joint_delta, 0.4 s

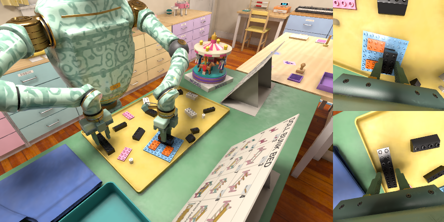R joints 95 47 -124 129 84 -75 114, 329 -201 46, -1 0 -100, 7 100 0, 39. L joints 77 4 -88 66 101 -98 -73, 513 -10 49, -1 -1 -100, -23 97 0, 31. Torso joints 305. Base. Camera 883 -386 598, -55 56 -62, 72 69 -1

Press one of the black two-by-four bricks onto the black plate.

R500500500500500500499500 L493492499485490509490490
